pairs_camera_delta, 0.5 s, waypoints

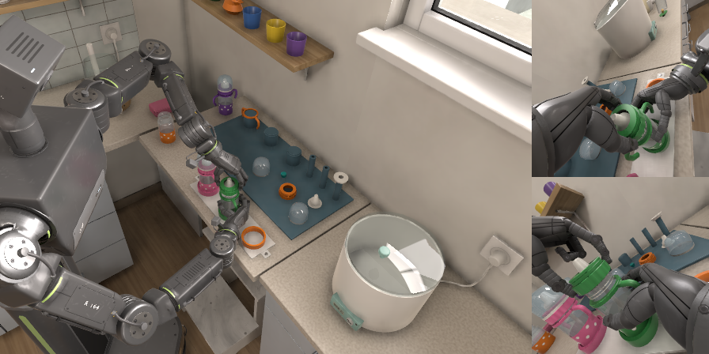R -111 71 1255, -44 -56 70, 90 -28 34, 51, tips 13 8 105, 18 72 106, 3 72 105, -11 72 102, -23 68 91. L -109 22 1214, -6 69 72, -99 -13 5, 52, tips 13 -7 105, 20 -72 106, 5 -71 105, -8 -34 48, -18 -34 44. Base. Camera 1028, 5 -69 -72

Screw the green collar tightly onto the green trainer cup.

R: position x=+0 y=+0 z=+0 grip=-15 thumb thumb_x=+0 thumb_y=+25 thumb_z=-4 index index_x=-1 index_y=-13 index_z=-1 middle middle_x=+0 middle_y=-8 middle_z=-1 ring ring_x=+0 ring_y=-4 ring_z=+0 little little_x=+0 little_y=+0 little_z=+0 | L: position x=-1 y=+8 z=+9 rotation rx=+0.0 ry=+0.0 rz=+0.0 grip=-15 thumb thumb_x=+1 thumb_y=-24 thumb_z=-3 index index_x=-1 index_y=+12 index_z=-1 middle middle_x=+0 middle_y=+12 middle_z=-2 ring ring_x=+0 ring_y=+0 ring_z=+1 little little_x=+0 little_y=+0 little_z=+0 | base forward=+0 left=+0 turn_left=+0.0
